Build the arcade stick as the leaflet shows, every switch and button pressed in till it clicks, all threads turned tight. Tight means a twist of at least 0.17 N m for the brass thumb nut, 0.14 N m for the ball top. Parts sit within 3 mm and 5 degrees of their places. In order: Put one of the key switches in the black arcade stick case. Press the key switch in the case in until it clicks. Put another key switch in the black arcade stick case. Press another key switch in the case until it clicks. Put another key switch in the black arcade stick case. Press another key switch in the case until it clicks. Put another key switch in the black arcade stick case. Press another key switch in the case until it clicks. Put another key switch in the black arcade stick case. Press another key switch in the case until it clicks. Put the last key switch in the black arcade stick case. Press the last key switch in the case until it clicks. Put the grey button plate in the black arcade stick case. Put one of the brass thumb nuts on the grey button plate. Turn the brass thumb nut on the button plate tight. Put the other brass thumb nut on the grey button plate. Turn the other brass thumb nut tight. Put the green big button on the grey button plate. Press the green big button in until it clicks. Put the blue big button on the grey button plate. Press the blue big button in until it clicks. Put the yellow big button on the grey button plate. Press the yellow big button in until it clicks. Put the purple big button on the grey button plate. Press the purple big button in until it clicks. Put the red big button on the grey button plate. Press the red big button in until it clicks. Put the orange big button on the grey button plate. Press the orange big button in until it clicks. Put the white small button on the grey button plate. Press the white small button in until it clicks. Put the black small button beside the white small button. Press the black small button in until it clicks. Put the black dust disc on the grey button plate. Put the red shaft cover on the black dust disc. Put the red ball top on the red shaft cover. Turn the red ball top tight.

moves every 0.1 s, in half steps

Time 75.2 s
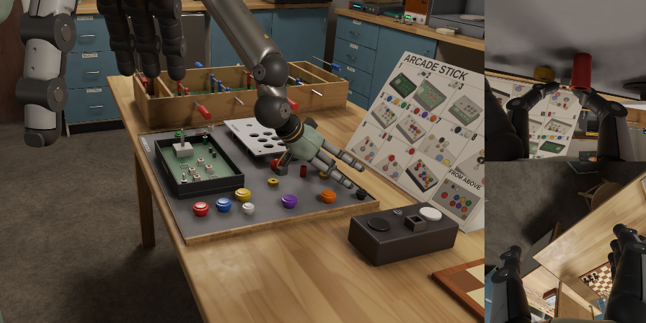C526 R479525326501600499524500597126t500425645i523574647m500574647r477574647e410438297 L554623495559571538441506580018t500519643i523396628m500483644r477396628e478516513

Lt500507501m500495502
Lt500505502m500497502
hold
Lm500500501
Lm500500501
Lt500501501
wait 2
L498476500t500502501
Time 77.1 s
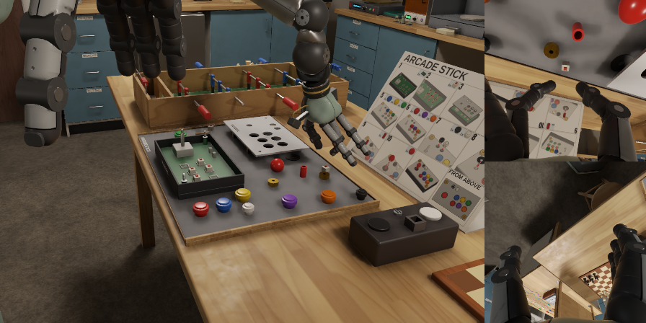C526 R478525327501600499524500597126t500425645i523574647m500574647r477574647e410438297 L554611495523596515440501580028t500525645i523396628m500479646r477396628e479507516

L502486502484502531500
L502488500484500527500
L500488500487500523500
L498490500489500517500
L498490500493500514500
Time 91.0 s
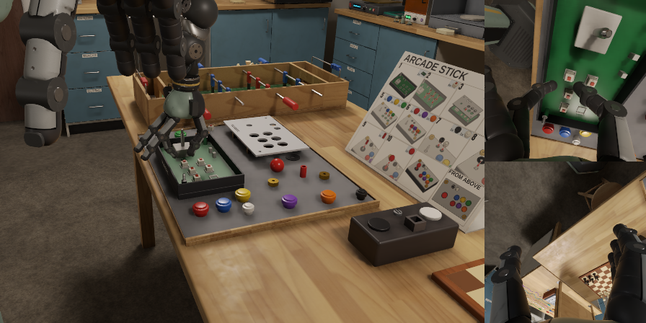C526 R479525327501600499524500597126t500425645i523574647m500574647r477574647e411438297 L471612488493600497584508553022t500521645i523400632m500481646r477401632e450502547

L496498496498466504500i500496496
L494498494496466504500i500498498
L494500494496466506500
L496500496496466504500i500499499e498490504
L496498496494466504500
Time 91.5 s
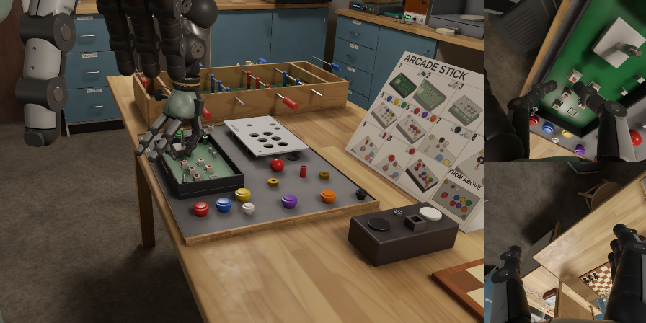C526 R478525327501600499524500597126t500425645i523574647m500574647r477574647e411438297 L470612486492599490563513577022t500521645i523398629m500481646r477398629e449501548

L496498494494466504500
L494500494496468504500
L494498496496470504500
L496498496494474502500
L498498496496484500500
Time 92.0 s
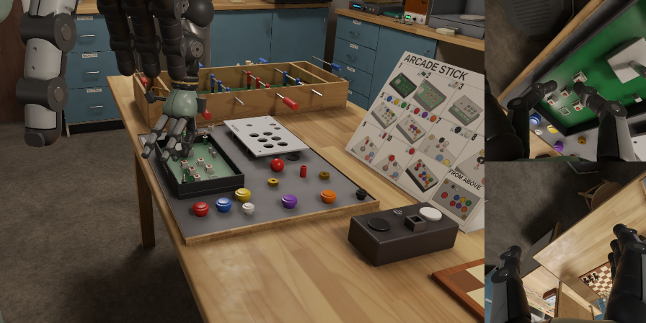C526 R479525327501600499524500597126t500425645i523574647m500574647r477574647e411438297 L470612485493598483539518590022t500521645i523398629m500481646r477398629e445500551

L498498498
hold
L498498500500500500500
L498500500
L496504500
L496508500
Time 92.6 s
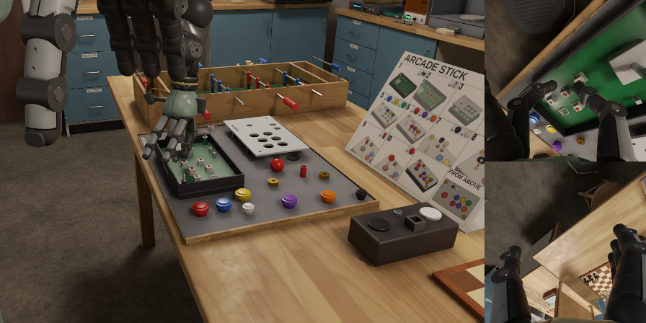C526 R479525327501600499524500597126t500425645i523574647m500574647r477574647e411438297 L470613485493598483539519590022t500521645i523398629m500481646r477398629e445500551

L498508500
L498506500
L498508500
L498510500t500501500
L498514500
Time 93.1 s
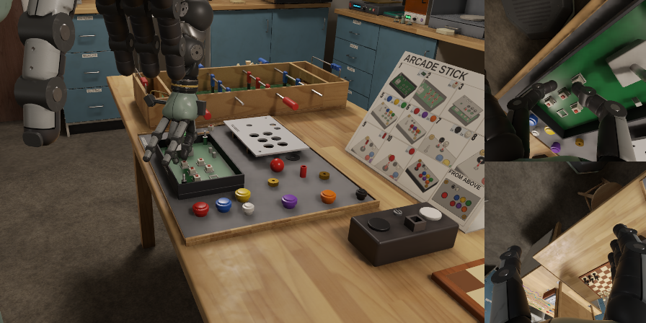C526 R478525327501600499524500597126t500425645i523574647m500574647r477574647e411438297 L470614486493598483538518591019t500518644i523398629m500481646r477398629e445500550

L498516500t500503501
L498516498t500505502
L498518498
Lt500508504
Lt500510505
Lt500511505
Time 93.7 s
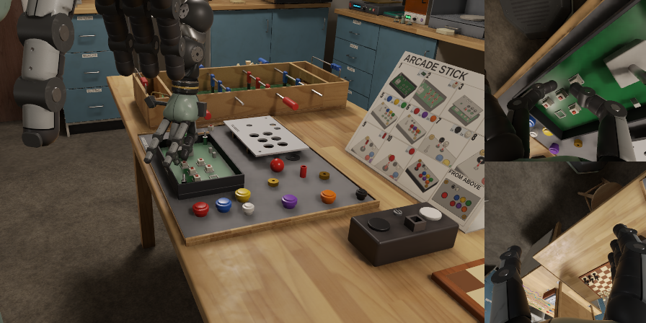C526 R478525326501600499524500597126t500425645i523574647m500574647r477574647e411438297 L470615486494599484538517591016t500515642i523398629m500481646r477398629e446501550

Lt500512506
L496514496t500516506m500498500
L496502496t500518506
L496486498t500519506m500498500
L498468500t500518505
L500450506t500508501
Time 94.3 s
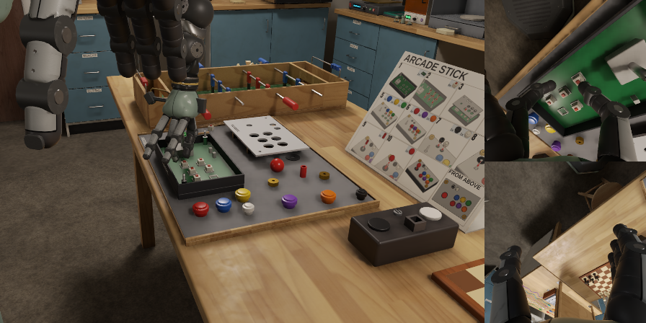C526 R479526326501600499524500597126t500425645i523574647m500574647r477574647e411438297 L470611485493598483539518590034t500531648i523398629m500479647r477398629e444499551

L502436524500498502500t500495498
L507436545502494504500t500490497
L512456561507486510500
L519482575511480517500
L524494590513478519500
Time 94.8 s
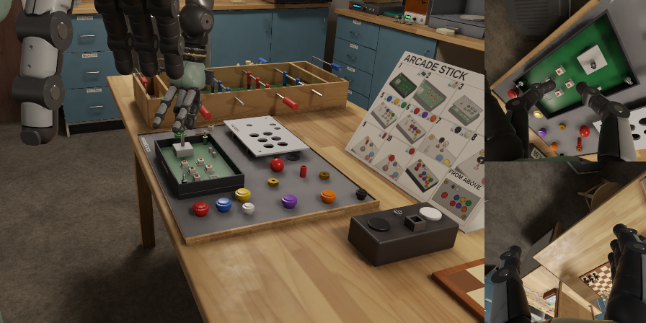C526 R478525327501600499524500597126t500425645i523574647m500574647r477574647e411438297 L473599499488598486528517594028t500525645i523398629m500479647r477398629e437493555

L526498600511478519500
L526500604511476519500
L523500606511476519500
L524498604509478521500
L524498602507478520500
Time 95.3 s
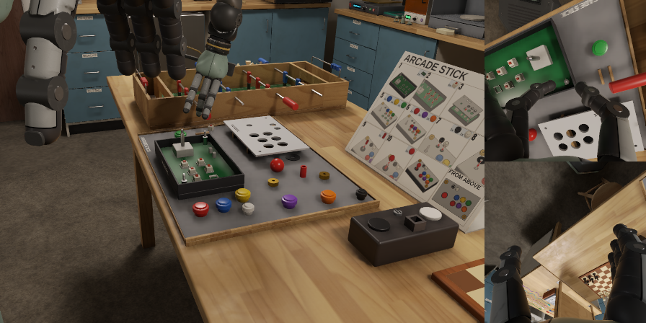C526 R478525327501600499524500597126t500425645i523574647m500574647r477574647e411438297 L479598527472595490504512599027t500524645i523398629m500479647r477398629e439494554

L521500587507482516500
L516502571505486514500e543506479
L514500565505486514500e556496471
L516498567505482516500e571490456
L512502569505480518500e590500442
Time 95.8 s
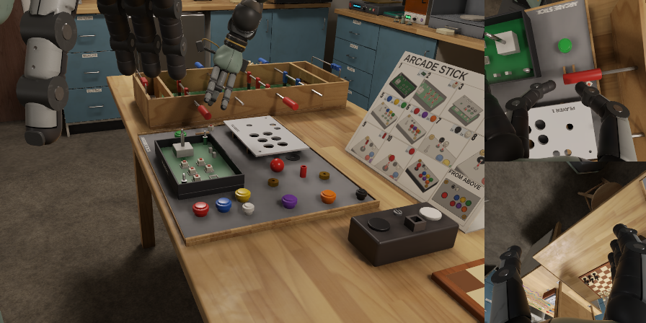C526 R478525327501600499524500597126t500425645i523574647m500574647r477574647e411438297 L483599548459590486486509599027t500524645i523398629m500479647r477398629e452495547

L514520565503484514500e589528427
L514546557503490508500
L510556539
L503550516
L498534504
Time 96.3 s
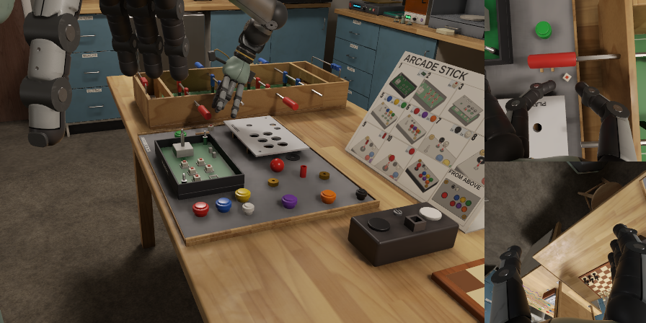C526 R479525327501600499524500597126t500425645i523574647m500574647r477574647e411438297 L486610560453587484477506597027t500524645i523398629m500479647r477398629e470509529

L496514500
hold
L498496498500500498500
L498496498
hold
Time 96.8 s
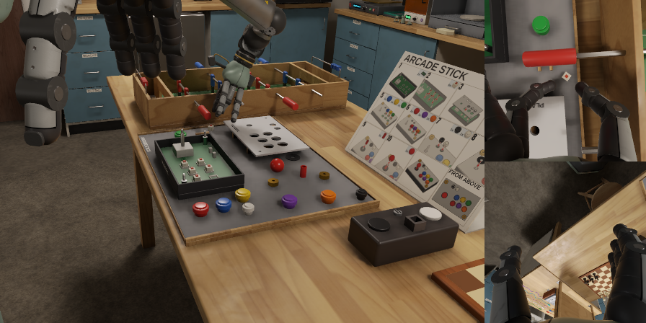C526 R479525327501600499524500597126t500425645i523574647m500574647r477574647e411438297 L486612560454587484477506597027t500524645i523398629m500479647r477398629e470510528

L492506498
L488520493
L485528491
L483530489
L485528491
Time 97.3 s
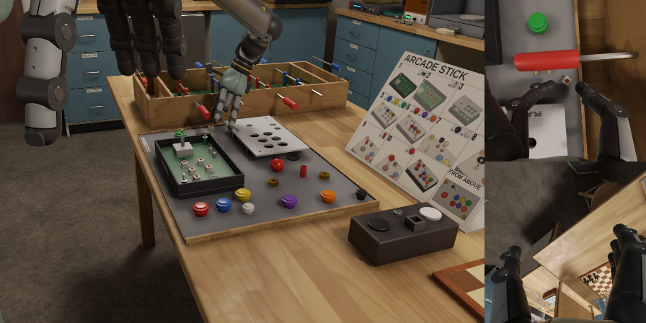C526 R479525327501600499524500597126t500425645i523574647m500574647r477574647e411438297 L484618559454587484477506597027t500524645i523398629m500479647r477398629e468513529

L486524495
L492516494
L497506490
L499504486
L499506486
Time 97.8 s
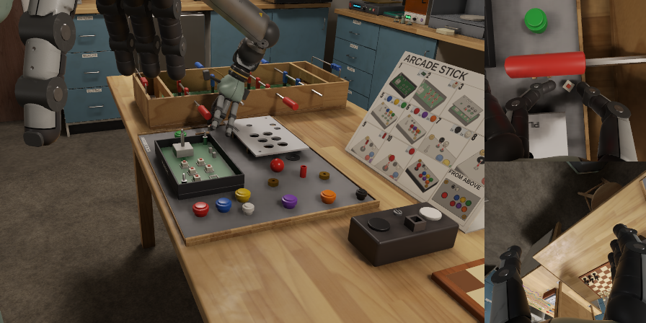C526 R478525327501600499524500597126t500425645i523574647m500574647r477574647e411438297 L483621558454587485477505597029t500525645i523398629m500479647r477398629e468515529

L499508484t500497500
L499508482
L499510482t500494499
hold
Lt500491499
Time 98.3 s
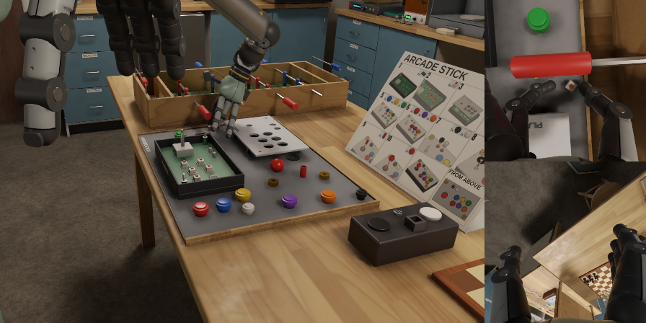C526 R478525327501600499524500597126t500425645i523574647m500574647r477574647e411438297 L483621557453587486477503597032t500529646i523398629m500479647r477398629e468514529

Lt500490498
Lt500489498
L499508490t500488498
L496504496t500487498
L496502498t500487498
L494498504t500493499
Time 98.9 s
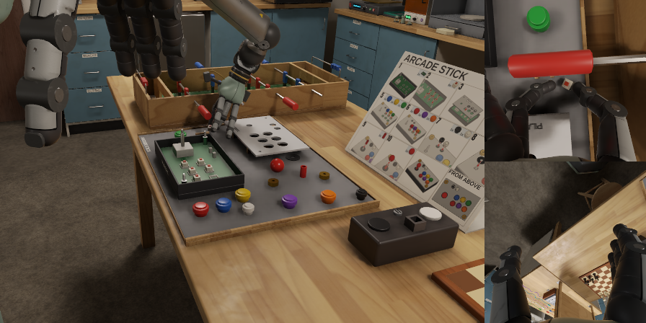C526 R479525327501600499524500597126t500425645i523574647m500574647r477574647e411438297 L483622557454587485477505597021t500518644i523398629m500479647r477398629e468515529

L494492506t500502500
Lt500506501
L494494496
L497496492
L499498490
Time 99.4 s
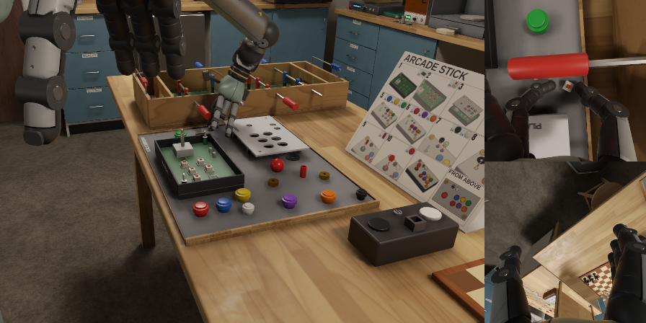C526 R478525327501600499524500597126t500425645i523574647m500574647r477574647e411438297 L483621557454587484477506597026t500522645i523398629m500479647r477398629e467514529

L499498490
L499496492
L497496492
L497498492
hold
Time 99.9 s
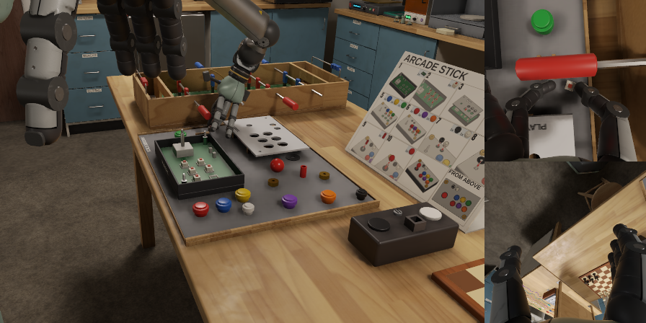C526 R479525327501600499524500597126t500425645i523574647m500574647r477574647e411438297 L483621555454587484477506597026t500523645i523398629m500479647r477398629e467513530

hold
L496498502
L496500504
L496502502
L496502500
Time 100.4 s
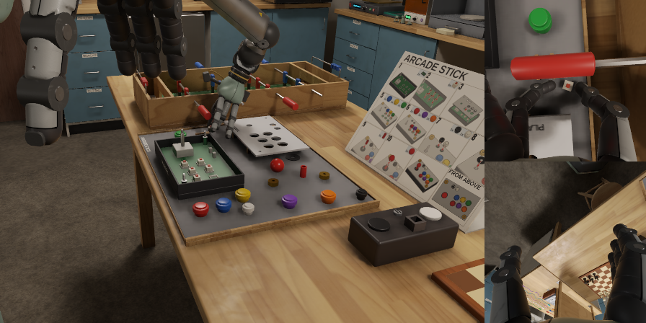C526 R479525327501600499524500597126t500425645i523574647m500574647r477574647e411438297 L483622556454587484477506597026t500523645i523398629m500479647r477398629e467514530

L496502498
hold
hold
L494498500506500500500
L494498504512500503500
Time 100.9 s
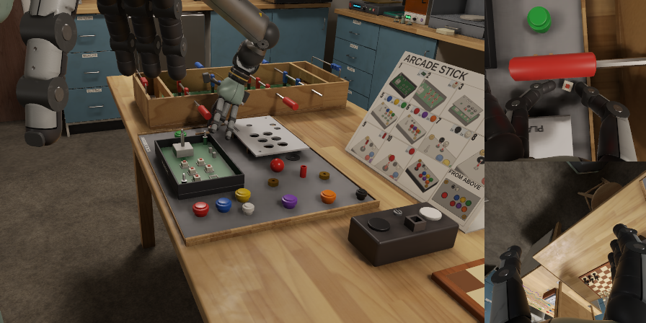C526 R479525327501600499524500597126t500425645i523574647m500574647r477574647e411438297 L482623557453587487477503597026t500523645i523398629m500479647r477398629e467514530

L494500504510500503500
L496500498506500500500
L496498498
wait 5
L496498498
hold
hold
Lt500494500i500499499m500508498r500497497
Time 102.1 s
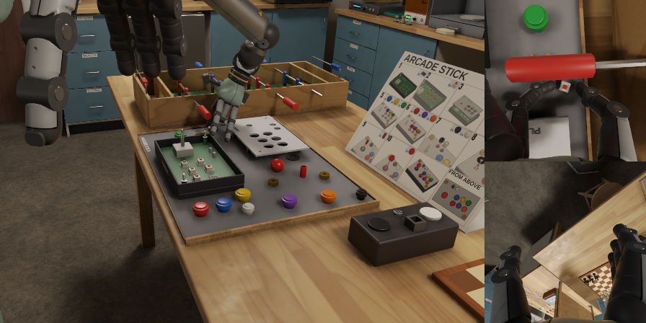C526 R479525327501600499524500597126t500425645i523574647m500574647r477574647e411438297 L482623557453588490477499597026t500523645i523398629m500479646r477398629e467513531

Lt500492500m500509497
Lt500490498m500509497r500497497
L496498496t500492498m500509496r500497497
Lt500494499m500508498
Lm500508497
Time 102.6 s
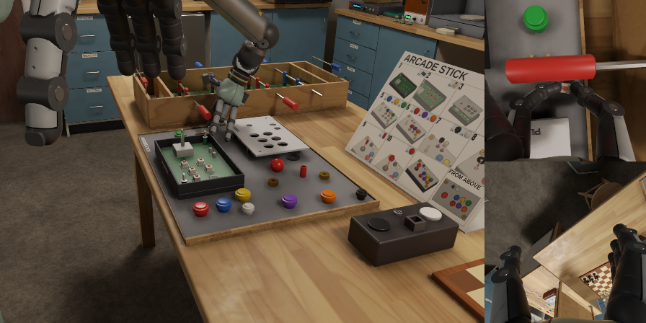C526 R479525327501600499524500597126t500425645i523574647m500574647r477574647e411438297 L482623557453588490477499597010t500516644i523397628m500488643r477395627e467513531

Lm500508497
Lm500508496
Lt500495498
hold
hold
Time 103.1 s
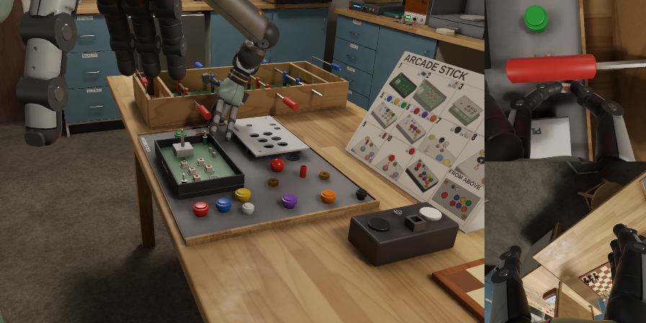C526 R479525327501600499524500597126t500425645i523574647m500574647r477574647e411438297 L482623557453588490477499597009t500516645i523397628m500489643r477395627e467513531

L500482498
L506466498
L510456501
L512452501
L506448498
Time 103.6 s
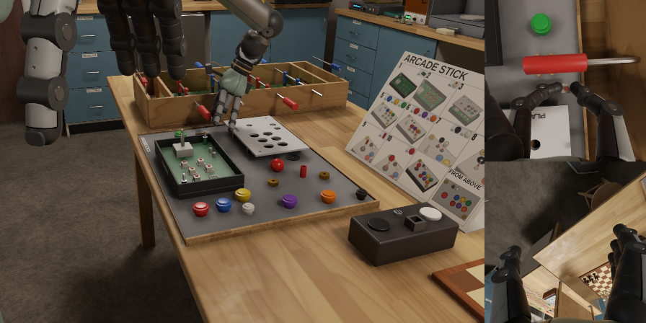C526 R479525327501600499524500597126t500425645i523574647m500574647r477574647e411438297 L485615557453588490477499597009t500516645i523397628m500489643r477395627e467508533

L500442496
L497432488
L498428474500496500500e484442527
L497450452500474502500e483456519
L496478430500450502500e479482521
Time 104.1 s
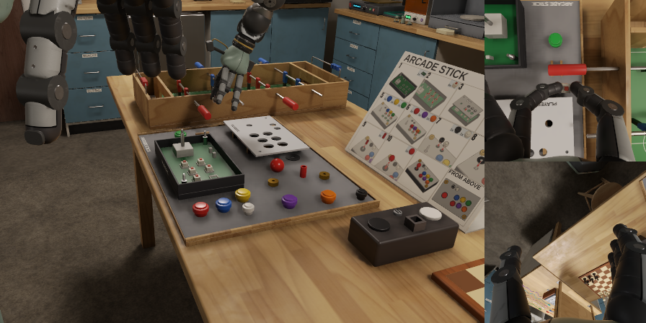C526 R478525327501600499524500597126t500425645i523574647m500574647r477574647e411438297 L486599551454588486470499595009t500516645i523397628m500489643r477395627e461495541

L497494418500442502500
L497496416500444500500
L497498414498446500500
L498498412498446498500
L500498410498446498500
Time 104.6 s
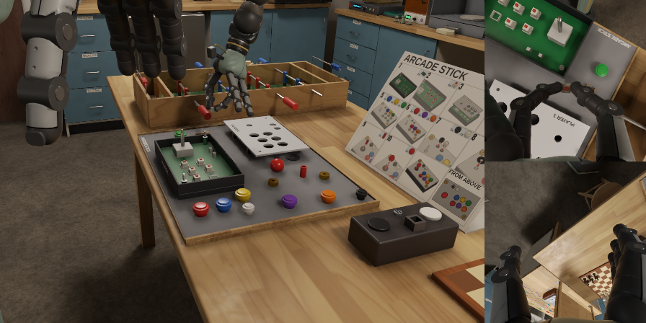C526 R479525327501600499524500597126t500425645i523574647m500574647r477574647e411438297 L486599528467588466426498567009t500516645i523397628m500489643r477395627e448494549

L500498412498446500500
L500498412498446500500
L498498412500446498500
L498498412500446498500
L498498410498446498500
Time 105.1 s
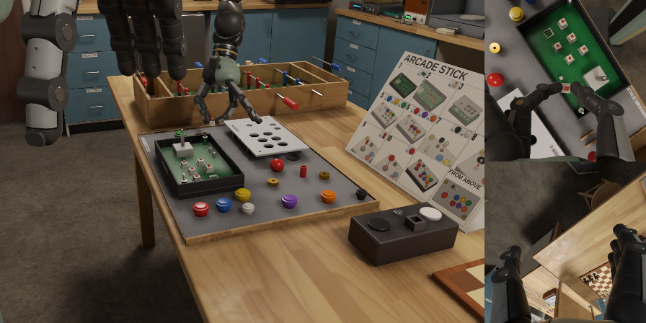C526 R479525327501600499524500597126t500425645i523574647m500574647r477574647e411438297 L488599505488589455403499523009t500516645i523397628m500489643r477395627e436493555

L498498412498446498500
L500500412498446498500
L500502412498440498500
L497506418500440498500
L498530438500462498500
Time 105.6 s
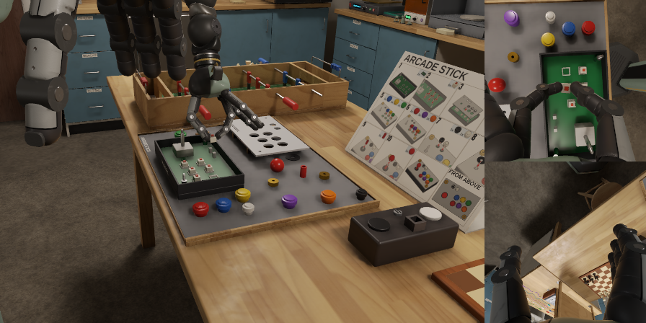C526 R479525327501600499524500597126t500425645i523574647m500574647r477574647e411438297 L489600482514589456404500471009t500516645i523397628m500489643r477395627e434493556

L497554460498484498500
L499558482e547518479
L498546496500498500500e533512484
L500524500
hold
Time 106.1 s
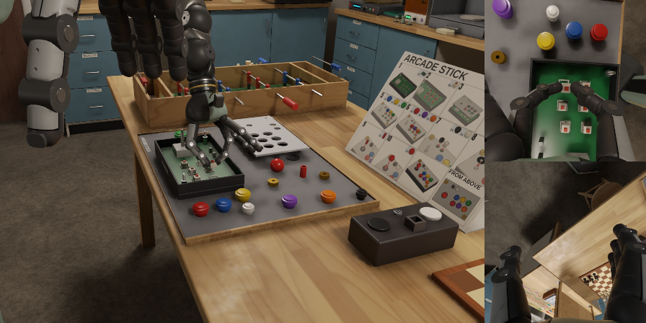C526 R479526327501600499524500597126t500425645i523574647m500574647r477574647e411438297 L489612476517588456407500464009t500516645i523397628m500489643r477395627e442498552

hold
hold
hold
hold
L500498500
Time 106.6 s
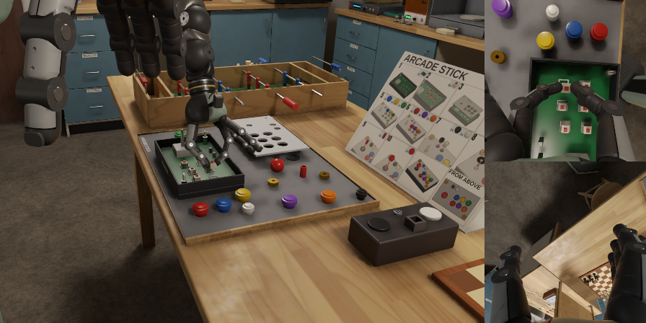C526 R479525327501600499524500597126t500425645i523574647m500574647r477574647e411438297 L489612476517588456407500464009t500516645i523397628m500489643r477395627e442498552

L500498500
L500498500
hold
hold
L502510496500500498500
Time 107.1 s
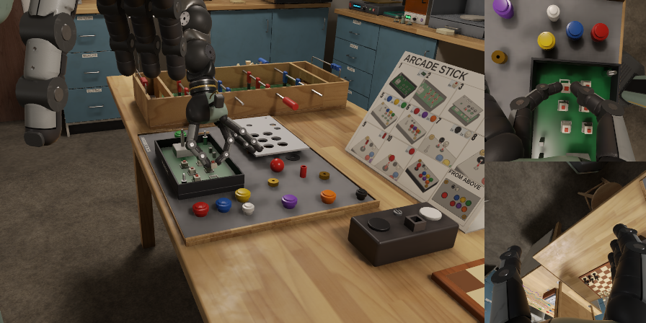C526 R478525327501600499524500597126t500425645i523574647m500574647r477574647e411438297 L489613476517588456407501464009t500516645i523397628m500489643r477395627e442498552

L504522494502500496500
L500522496
L498514498500500498500
L496510500
L496508500
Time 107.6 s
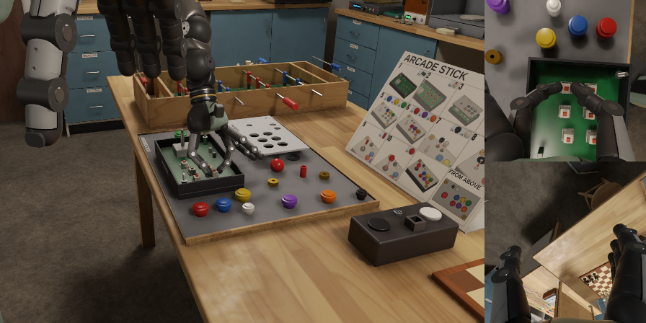C526 R479525327501600499524500597126t500425645i523574647m500574647r477574647e411438297 L490618476519588457407502464009t500516645i523397628m500489643r477395627e445500551

L498506500
hold
hold
hold
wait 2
L496498500
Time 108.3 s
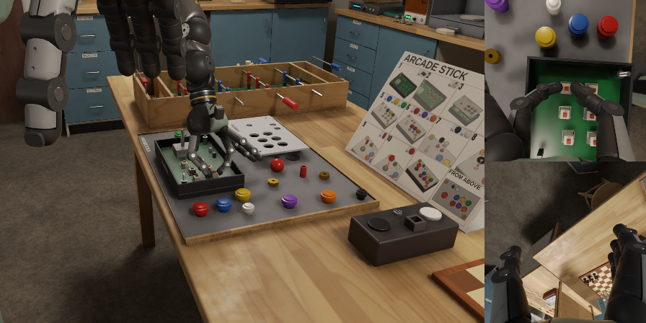C526 R479525327501600499524500597126t500425645i523574647m500574647r477574647e411438297 L490618476519588457407502464009t500516645i523397628m500489643r477395627e446500550

hold
hold
hold
Lt500497499m500504499r500499499
L498496500t500501500m500501500r500499500
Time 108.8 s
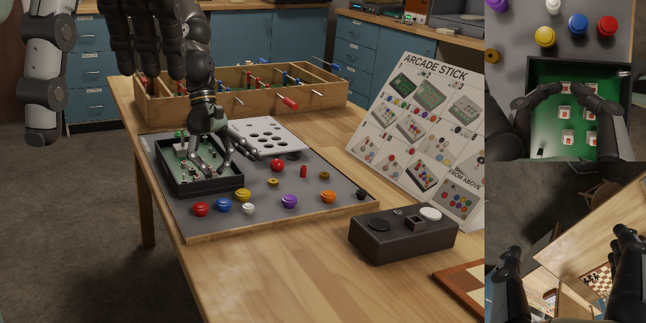C526 R479525327501600499524500597126t500425645i523574647m500574647r477574647e411438297 L490618476519588457407502464009t500516645i523397628m500489643r477395627e446500550

Lm500499500
Lt500501500
Lt500501500m500499500r500501501
Lr500502502
L498496498m500499500
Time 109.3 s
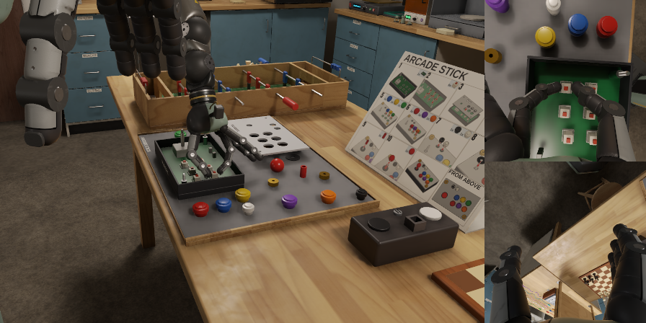C526 R479525327501600499524500597126t500425645i523574647m500574647r477574647e411438297 L490618476519588457407502464013t500518645i523397628m500487643r477396628e446500550

L498492498r500501501
L498478500t500502500m500498501r500499500
L498466500502500500500t500503500i500500501m500496502
L502472500514498501500m500496503r500501501
L504484498528496500500m500496502
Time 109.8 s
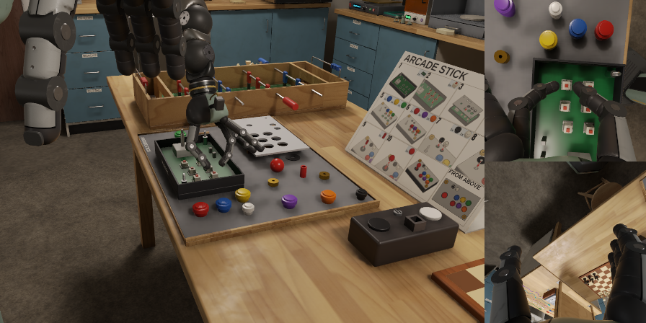C526 R478525327501600499524500597126t500425645i523574647m500574647r477574647e411438297 L490613476519591463407505463019t500520645i523397628m500483646r477397629e444498551

L508494497536496500500
L510496499538496500500
L508498499538496500500m500499501
L506498498538496500500e580504443
L506498498528498498500
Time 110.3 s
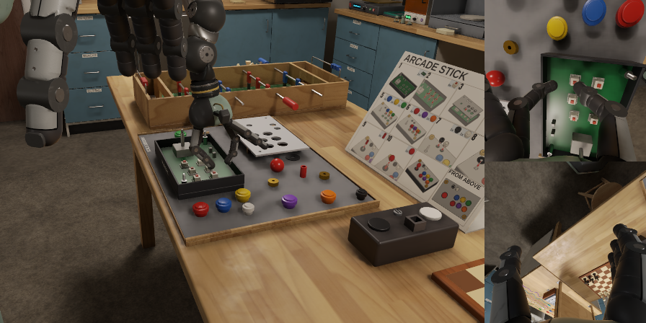C526 R479525327501600499524500597126t500425645i523574647m500574647r477574647e411438297 L493612476520598495408517464022t500521645i523397629m500481647r477399631e460500541

L504498500516500499500e532510470
L498500502512500501500e517520479
L499498492510500501500e509540483
L501500484508502499500e493566490
L502500492508500499500e478580493
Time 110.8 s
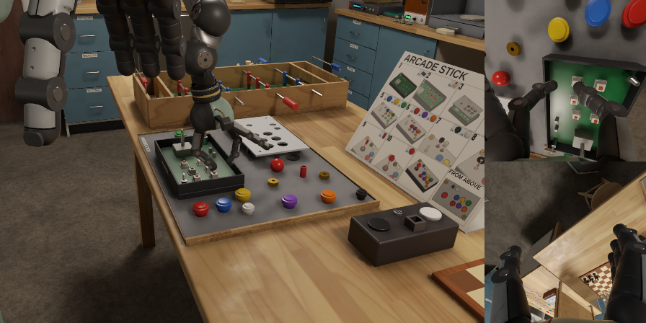C526 R478525327501600499524500597126t500425645i523574647m500574647r477574647e411438297 L493612475520598504408520466022t500521645i523397629m500481647r477399631e463508536

L500498506508496501500e474572494
L499498508506496500500
hold
hold
hold
L498502502
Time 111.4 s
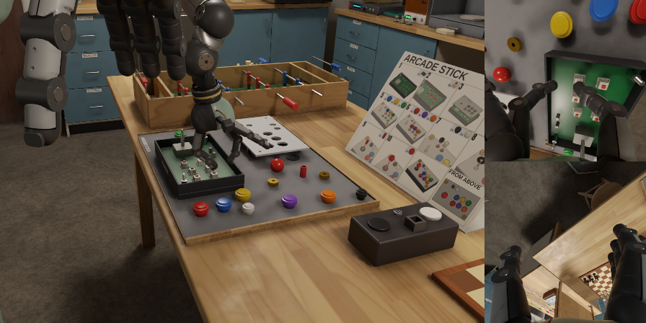C526 R479525326501600499524500597126t500425645i523574647m500574647r477574647e411438297 L494612476519598508409521465022t500521645i523397629m500481647r477399631e460517536

L498508506
L498510506
L498508502
L498508500
L498510500
